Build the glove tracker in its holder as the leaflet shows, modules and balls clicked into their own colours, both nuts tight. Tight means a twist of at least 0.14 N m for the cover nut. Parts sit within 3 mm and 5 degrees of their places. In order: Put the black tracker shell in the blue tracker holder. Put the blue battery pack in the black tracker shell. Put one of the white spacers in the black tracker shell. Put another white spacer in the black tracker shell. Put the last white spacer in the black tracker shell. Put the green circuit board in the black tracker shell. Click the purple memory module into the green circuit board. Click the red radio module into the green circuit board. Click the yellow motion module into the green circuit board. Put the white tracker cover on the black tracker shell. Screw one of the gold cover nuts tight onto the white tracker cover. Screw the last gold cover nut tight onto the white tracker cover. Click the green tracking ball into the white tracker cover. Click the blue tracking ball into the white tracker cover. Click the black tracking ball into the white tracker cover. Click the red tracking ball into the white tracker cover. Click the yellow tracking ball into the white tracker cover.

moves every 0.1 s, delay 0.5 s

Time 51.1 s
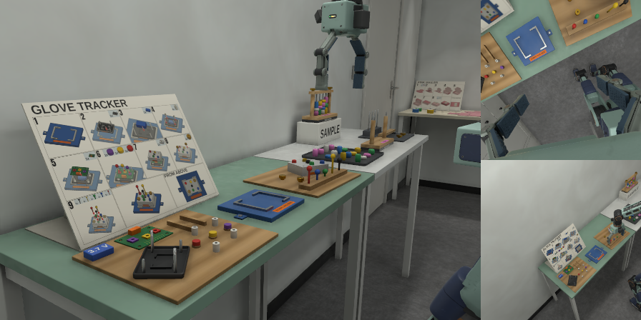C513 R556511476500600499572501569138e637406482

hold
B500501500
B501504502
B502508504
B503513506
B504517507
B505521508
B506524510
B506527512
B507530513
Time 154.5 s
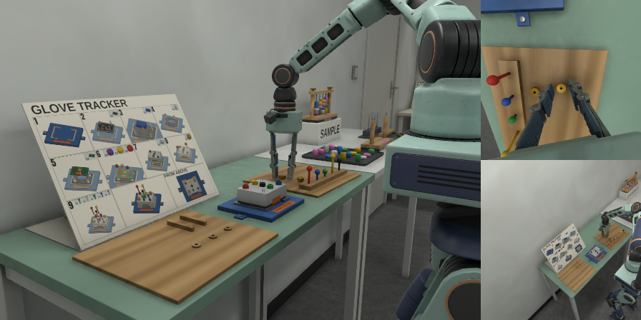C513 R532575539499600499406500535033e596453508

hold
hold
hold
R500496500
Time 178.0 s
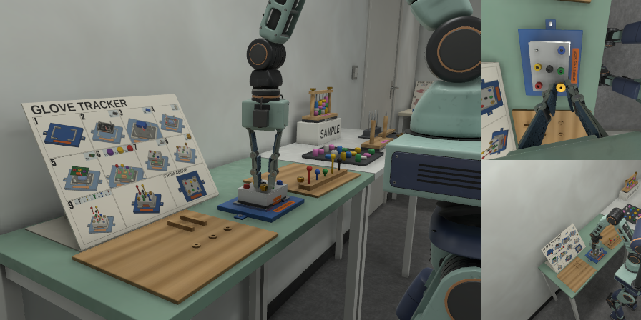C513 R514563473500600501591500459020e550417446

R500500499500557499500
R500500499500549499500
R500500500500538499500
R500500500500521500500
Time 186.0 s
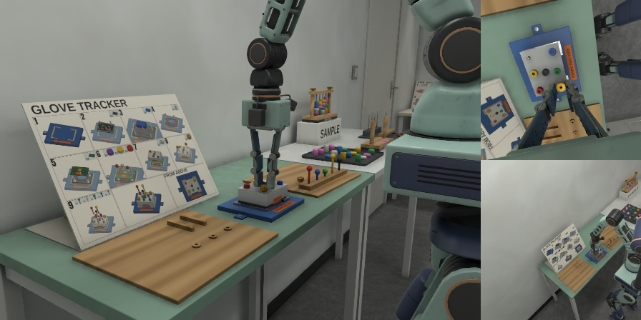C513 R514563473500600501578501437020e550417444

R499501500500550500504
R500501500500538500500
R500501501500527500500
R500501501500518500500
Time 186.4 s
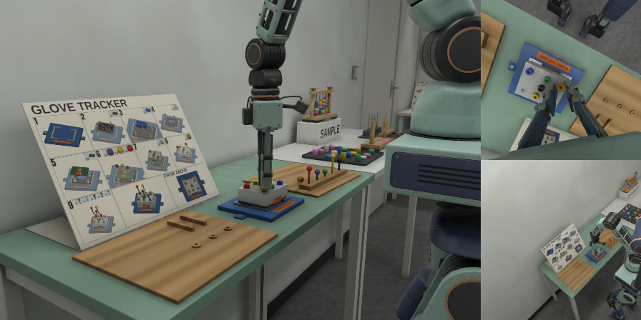C513 R515563473501600500502500400021e545418438

R500500501500509499500
Re497503494
hold
hold
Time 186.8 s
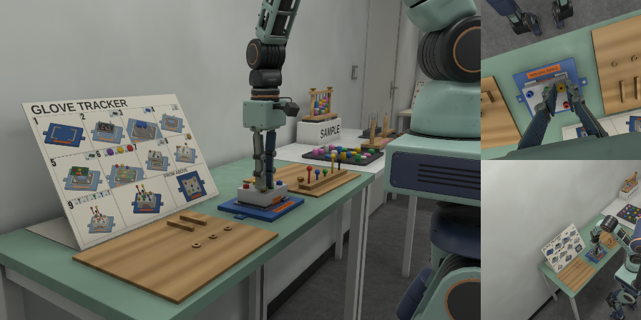C513 R514563472501600499439500421020e542420432

R500500501501508500500e495502493
R500501501501514500500e492505488
R500501501500511500500
hold
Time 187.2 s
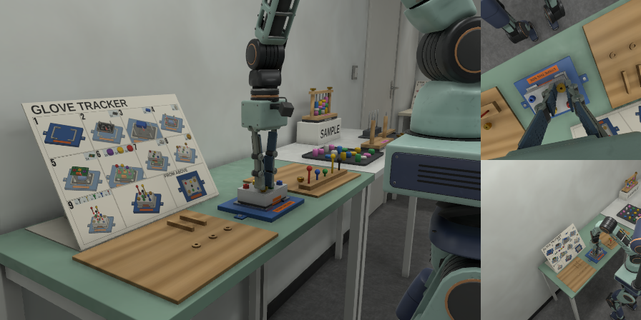C513 R514563472501600498430500428020e540421430

hold
R500500501501500500515
R500500501501500500507
hold
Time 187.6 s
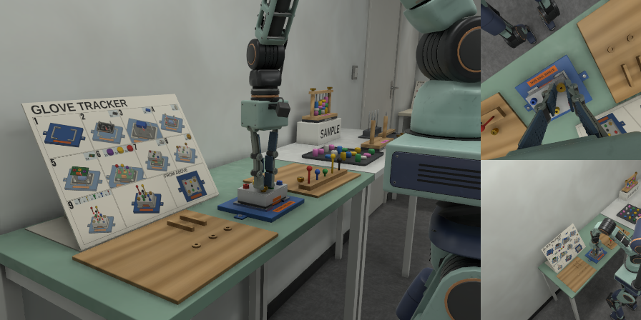C513 R514563473501600499422500437020e539422428

hold
R500500499500497500500
R500500499500486500500
R501499500500472500500
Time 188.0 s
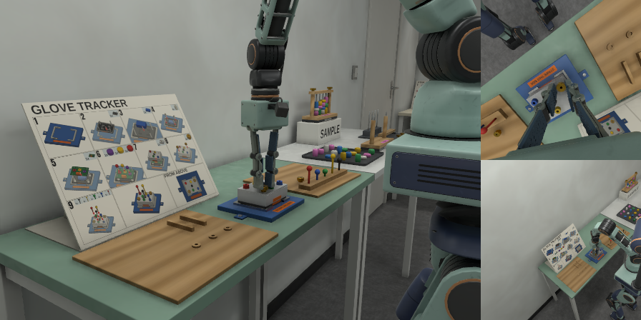C513 R514563473501600499421500439026e539422427

R501499500500458500500
R501499499500449500500
R500499500500446500500
R500499500500445500500
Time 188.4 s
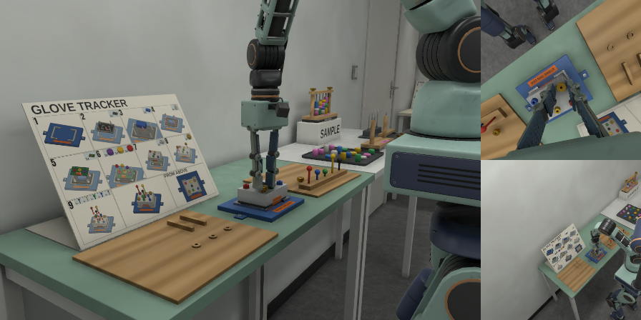C513 R514563473501600499423500436027e539422427

R501500500500444500500
R501500500500444500500
R501500501499444500500
R500500501499445500500
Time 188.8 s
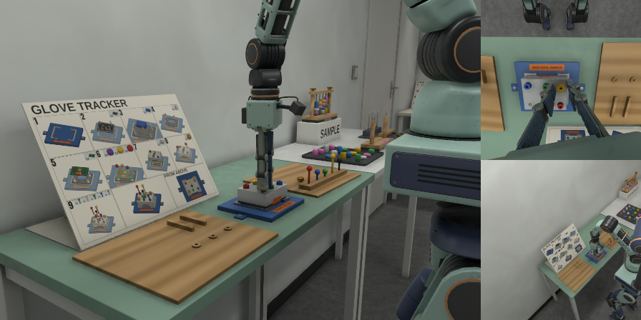C513 R514563472501600500478500402027e542420431

R500500501500445501500
R501500500500446501500
R501500500500454500500
R500501500500465499500
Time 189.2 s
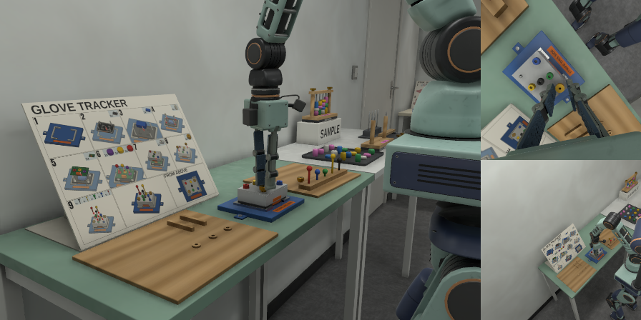C513 R515563472502600501559500419027e546418437

R500501500500480499500
R501501500499494500488
R501500500
hold
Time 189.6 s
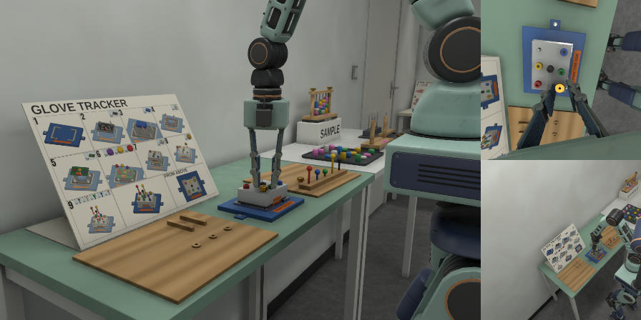C513 R515563473500600502599500487027e550416444

hold
hold
R502500500500500499494
hold
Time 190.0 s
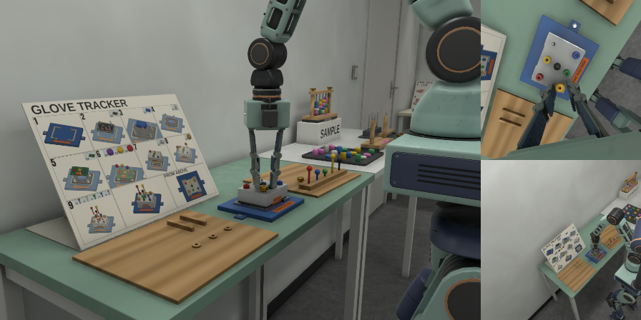C513 R514563473500600502599500512022e551416447

hold
R502500500500514500500
R502500500500529500500
R501501500500543499500
R501501499500551499500
R501501499500555499500
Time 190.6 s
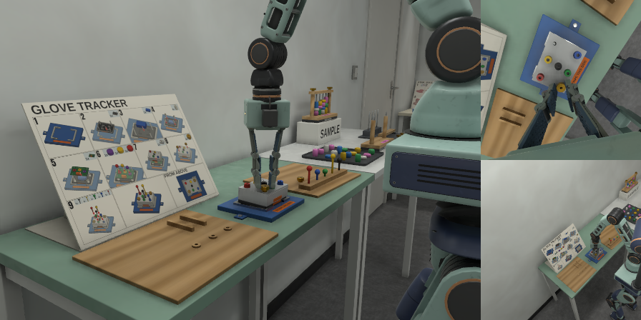C513 R514563473500600501599500512020e551416447

R501500499500556499500
R500500499500555499500
R500500499500555500500
R500501499500554500500
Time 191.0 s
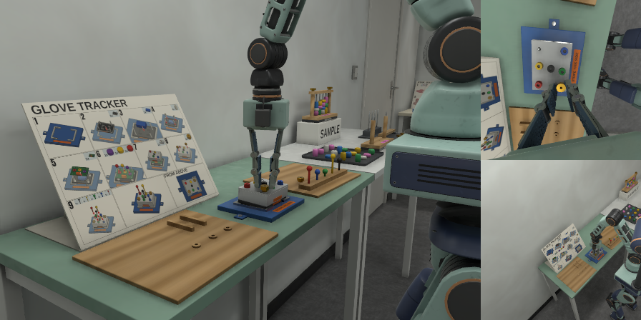C513 R515563473500600501594500467021e550416444

R500501500500554500500
R499500500500553499500
R499500500500552499500
R499500500500545500500
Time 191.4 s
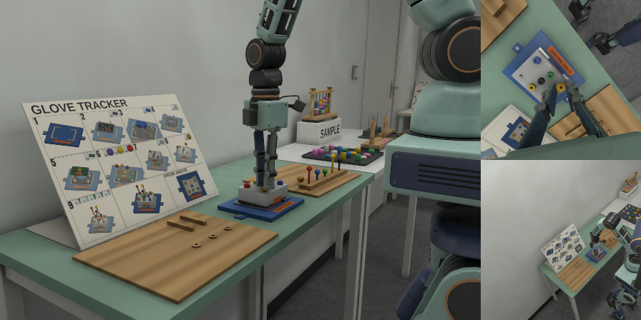C513 R515563472501600501540500409021e545418437

R499500501500536500500e495503493
R500500501500525500500
R500501501500517500500e495504492
R501500500500509500500
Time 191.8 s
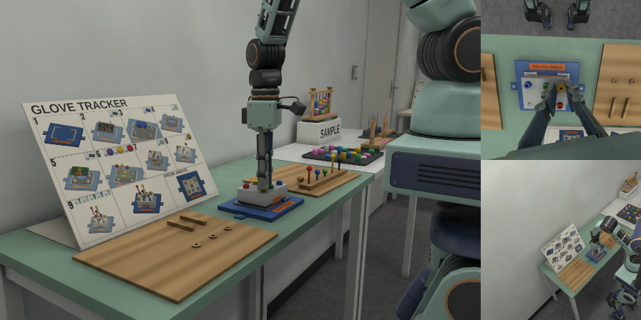C513 R514563473501600499463500407020e541420431

hold
hold
hold
hold
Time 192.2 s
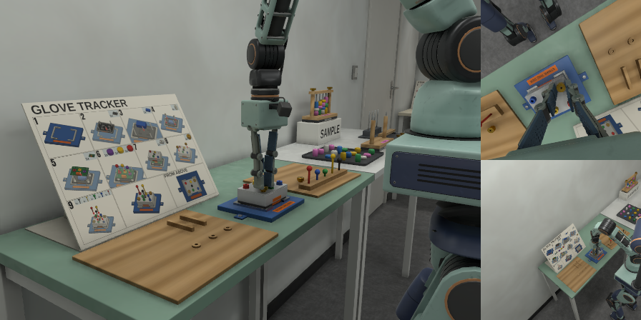C513 R514563473500600498424499435020e539422427

R500501501500508499500e494505493
R500501501500515499500e491508486
R500500501501511500500
R500500500501504500500
hold
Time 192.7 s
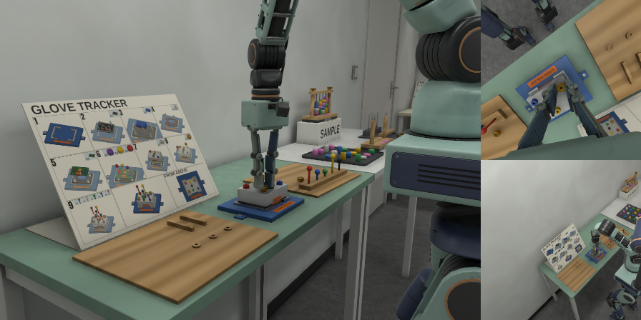C513 R514563473500600498421499439020e538423426

hold
R500500500500500500514
R500500500500500500507
hold
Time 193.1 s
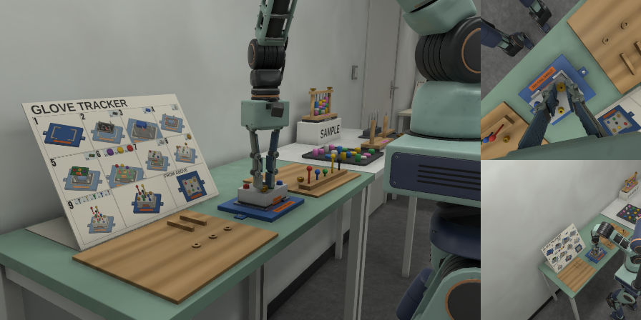C513 R514563473500600499413500450020e536425422

hold
R500500500500498500500
R500500500500487500500
R500499500500472500500
R501499500500458500500
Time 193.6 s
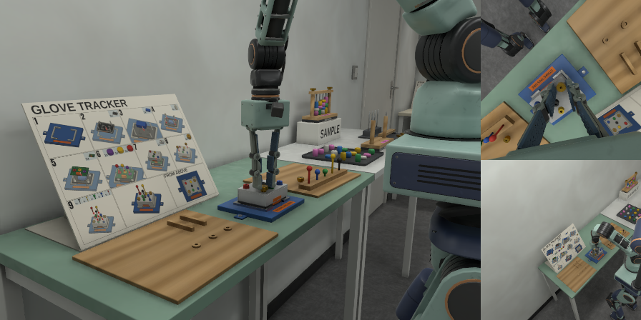C513 R514563473500600499413500450027e536425422

R501499499500449500500
R501499500500446500500
R501499500500445501500
R501500500500445501500
